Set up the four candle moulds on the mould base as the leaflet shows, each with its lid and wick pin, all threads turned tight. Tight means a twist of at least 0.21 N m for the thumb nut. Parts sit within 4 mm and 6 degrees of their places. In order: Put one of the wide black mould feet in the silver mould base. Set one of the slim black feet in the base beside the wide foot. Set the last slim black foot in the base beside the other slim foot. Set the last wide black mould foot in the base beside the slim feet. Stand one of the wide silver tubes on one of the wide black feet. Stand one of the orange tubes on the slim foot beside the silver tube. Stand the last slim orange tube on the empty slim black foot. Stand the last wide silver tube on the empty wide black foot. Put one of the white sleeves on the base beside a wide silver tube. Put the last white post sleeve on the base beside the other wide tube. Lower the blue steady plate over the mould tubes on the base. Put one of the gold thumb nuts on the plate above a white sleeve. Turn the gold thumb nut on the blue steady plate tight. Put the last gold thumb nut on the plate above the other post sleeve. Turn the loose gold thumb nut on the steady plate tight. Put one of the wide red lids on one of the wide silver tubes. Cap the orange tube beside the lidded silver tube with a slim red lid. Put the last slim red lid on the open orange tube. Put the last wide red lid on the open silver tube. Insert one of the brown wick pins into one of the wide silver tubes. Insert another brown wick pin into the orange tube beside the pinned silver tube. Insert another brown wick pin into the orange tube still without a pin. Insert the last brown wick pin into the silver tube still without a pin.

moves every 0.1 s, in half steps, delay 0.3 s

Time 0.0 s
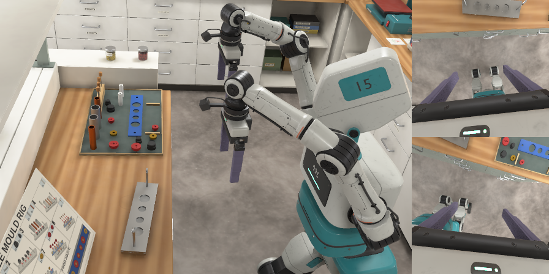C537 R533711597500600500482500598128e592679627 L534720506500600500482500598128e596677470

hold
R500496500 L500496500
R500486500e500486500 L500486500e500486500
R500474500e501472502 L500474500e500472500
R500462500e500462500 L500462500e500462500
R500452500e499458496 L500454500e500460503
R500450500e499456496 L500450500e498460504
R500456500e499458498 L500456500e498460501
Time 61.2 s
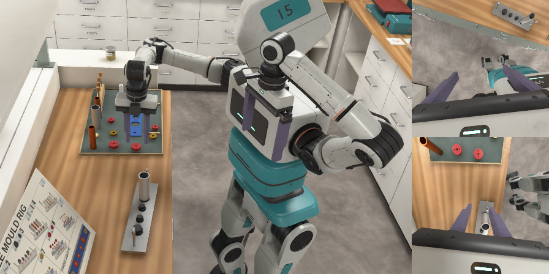C537 R459747566499600499600500496050e469700638 L550683484500600500453500588128e605650447

R427514576
R422516569
R419518562
R414522555
R414528550e489500486
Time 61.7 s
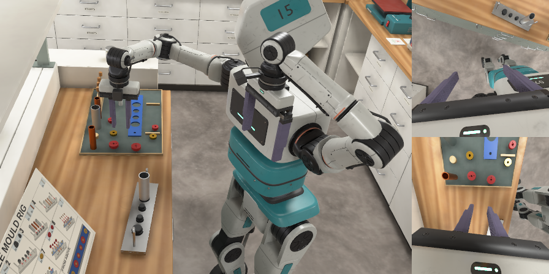C537 R442750588500600499600500496039e477702652 L550683484500600500453500588128e605650447

R421534539e485502481
R432536531e485506478
R455536518501500502500e488508482
R475532507
R488520502
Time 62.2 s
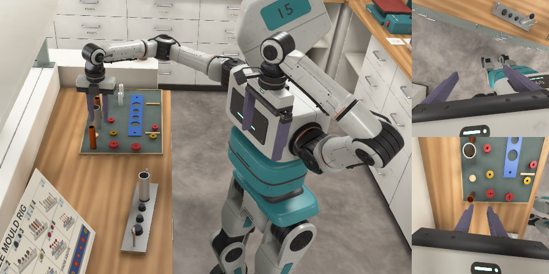C537 R419757603501600499600499496039e476703651 L550683485500600500453500588128e606650446

hold
hold
hold
R502528499
R502552499500500500461
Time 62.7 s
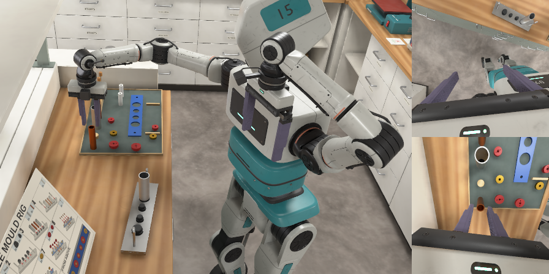C537 R412764606500600500600500496039e474705648 L550683484500600500453500588128e605650447

R500546500
R499526498
R500510500
R500502500
hold
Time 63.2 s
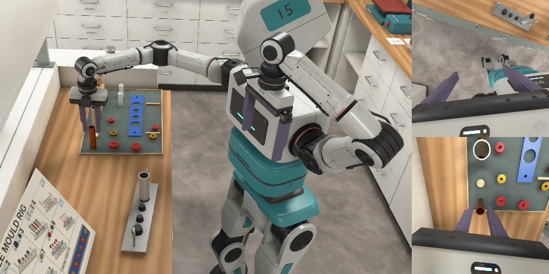C537 R412772606500600500600500496039e474707648 L550683485500600500453500588128e605650447

hold
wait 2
R500476500
R499452498
R497436490
R496432475
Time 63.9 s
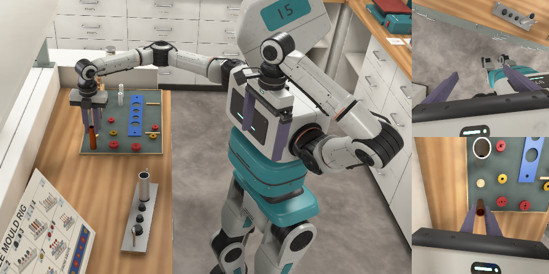C537 R413773606500600500600500496024e474708648 L550683484500600500453500588128e605650447

R492442448
R491460421
R492474407
R496482401
R503488398
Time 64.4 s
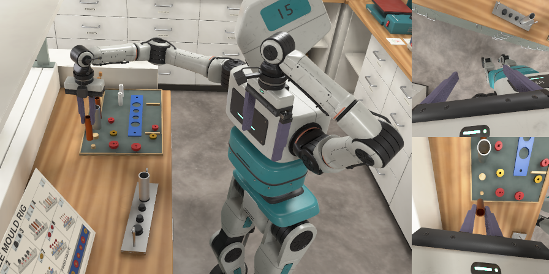C537 R411756597500600500600500496024e471703643 L550683485500600500453500588128e605650447

R511492397
R517496400
R527498402
R538500406
R548502409
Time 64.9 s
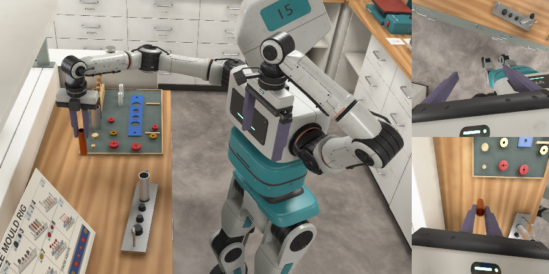C537 R412752570500600500600500496024e465701623 L550683484500600500453500588128e605650447

R558502416
R567502424e500494472
R576504432e501498479
R581504438
R586508447
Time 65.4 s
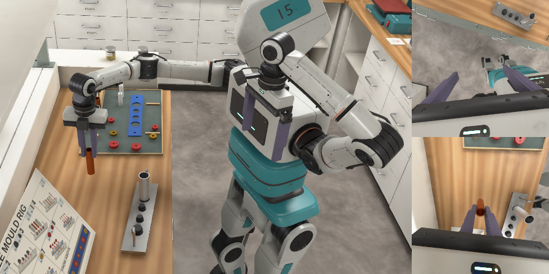C537 R425753545500600500600500496024e463701609 L550683484500600500453500588128e605650447

R591510454
R594514461
R595518468
R585524476
R570528483
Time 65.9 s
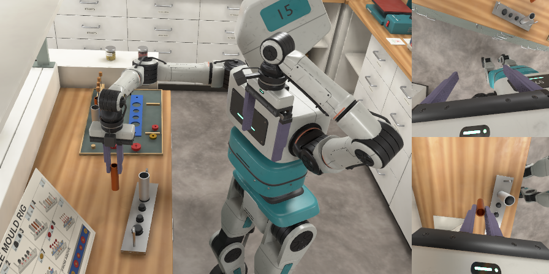C537 R449755530499600500600501496024e463702603 L550683484500600500453500588128e605650447

R548530490
R526530495
R512518498
hold
hold
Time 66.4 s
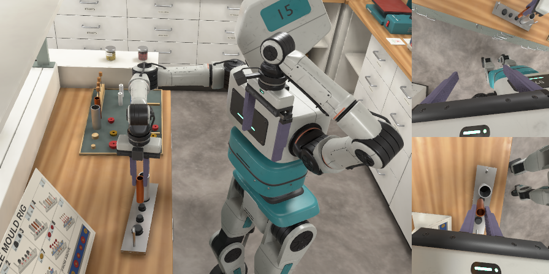C537 R468762525500600500600500496024e464706599 L550683484500600500453500588128e605650447

hold
R499506498
R499510498
R500512500
R500512500
R500512500
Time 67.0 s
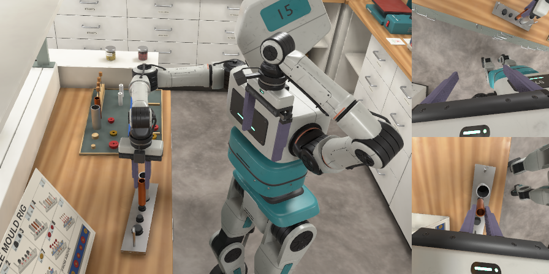C537 R469765525500600500600500496024e464708599 L550683484500600500453500588128e605650447

R500512500
R498512501
R498512501
hold
hold
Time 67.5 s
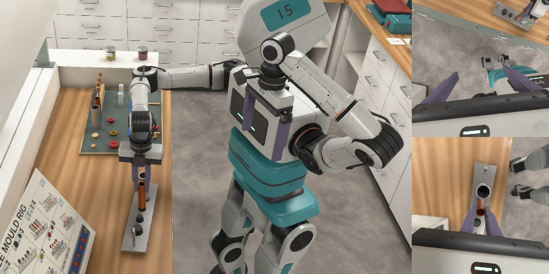C537 R469768525500600500600500496024e464709599 L550683484500600500453500588128e605650447

R500502500500500500515
hold
hold
hold
hold
hold
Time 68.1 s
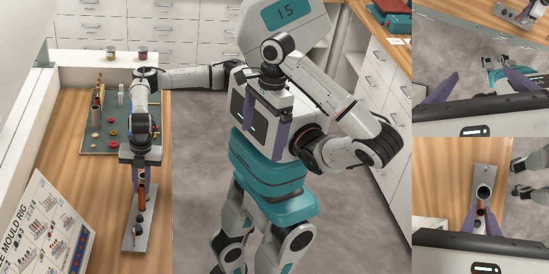C537 R468769525500600500600500496025e464710600 L550683484500600500453500588128e605650447

R500474500
R500448500
R500424503
R496410508e500444500
R487422528e500436526
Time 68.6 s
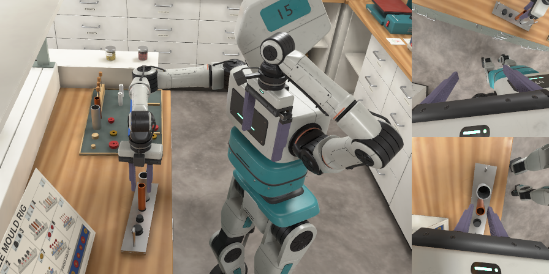C537 R468765525500600500600500496039e464709599 L550683484500600500453500588128e605650447

R477444554e500446548
R468470576e501466573
R460490588e504486586
R458502595
R456506596
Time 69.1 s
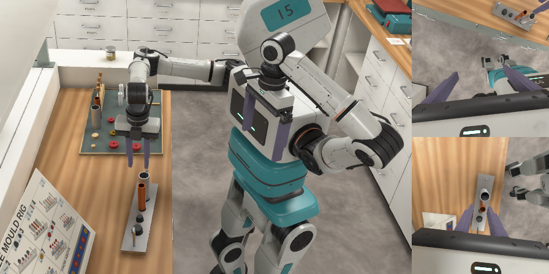C537 R465746533500600500600500496039e464695605 L550683484500600500453500588128e605650447

R458508595
R458506595
R458506595
R458506595
R458506595
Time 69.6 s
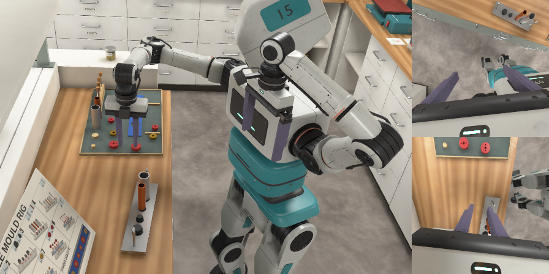C537 R453747559500600499600500496039e466695629 L550683484500600500453500588128e605650447

R456506596
R456508596
R458508595
R458506595
R458506595
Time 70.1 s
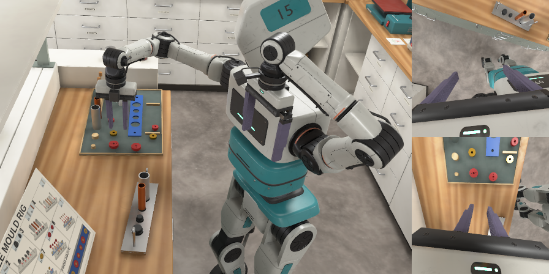C537 R441749586500600499600500496039e474699649 L550683484500600500453500588128e605650447

R458506595e528498532
R458506595
R458506595
R458508595
R458510595
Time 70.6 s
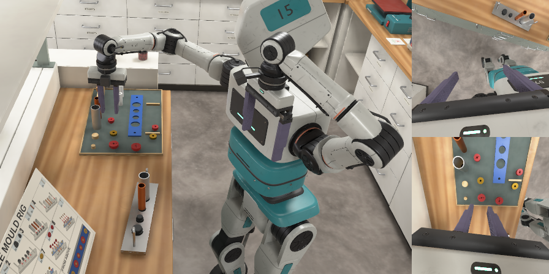C537 R429751612501600499600499496039e483700660 L550683485500600500453500588128e605650447

R456512593
R456516593
R460522591
R463530583
R468534566
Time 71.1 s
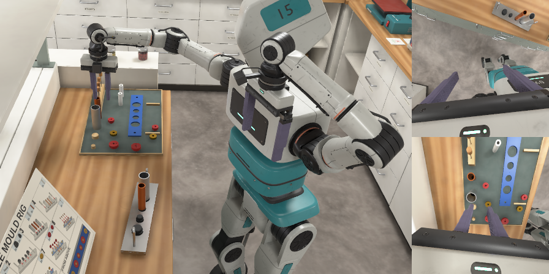C537 R417753638501600499600499496039e486701663 L550683484500600500453500588128e606650447

R478536543
R487534523
R495520509
hold
hold
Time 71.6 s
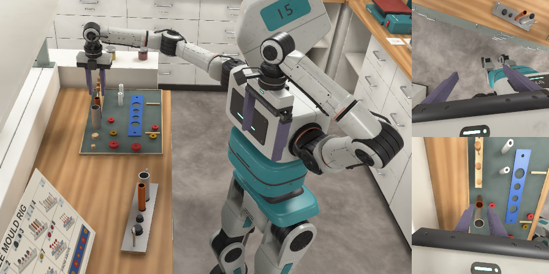C537 R408763656501600500600499496039e483703660 L550683484500600500453500588128e606650447

R499500498
R499504498
R499528498
R500552500500500500461
R500546500
R500526500
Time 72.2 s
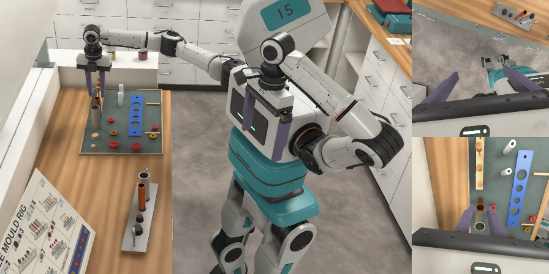C537 R408764657500600500600500496039e483703660 L550683484500600500453500588128e605650447

hold
R500504500
R500504500500500500500
hold
hold
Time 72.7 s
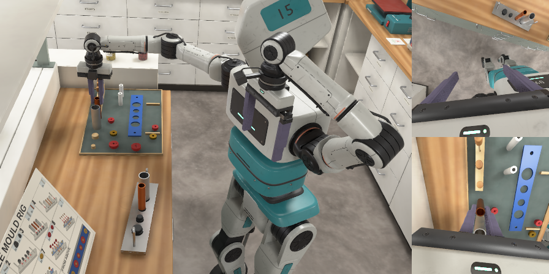C537 R408772657500600500600500496024e483705661 L550683484500600500453500588128e605650447

hold
R500478500
R500450500
R499420496
R498404488e491468489 Le498500501
R496402475
R493406459
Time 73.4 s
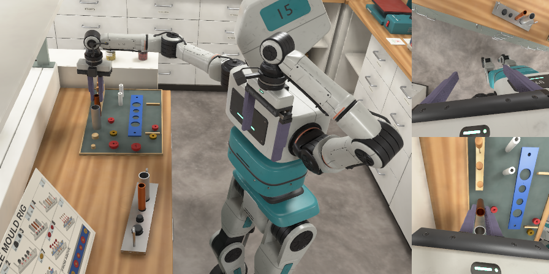C537 R408767657500600500600500496024e483704661 L550683485500600500453500588128e605650447

R490420436
R489438419
R491458405
R493474398
R496488396
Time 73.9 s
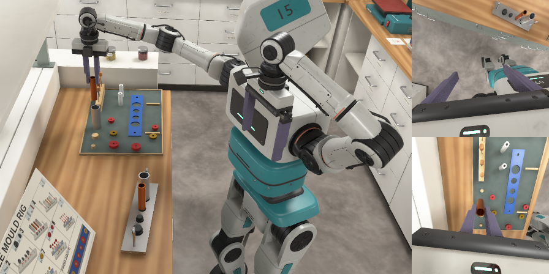C537 R407742647500600500600500496024e479696655 L550683485500600500453500588128e605650447

R501498395
R505506394
R508510394
R511514394
R516516395
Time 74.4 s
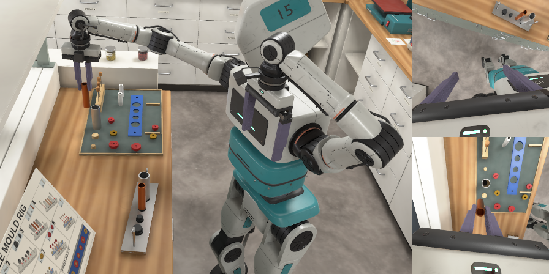C537 R406736620500600501600500496024e472693644 L550683484500600500453500588128e605650447

R522514399
R527514399
R532516398e489496460
R536516400e489498460
R541512404
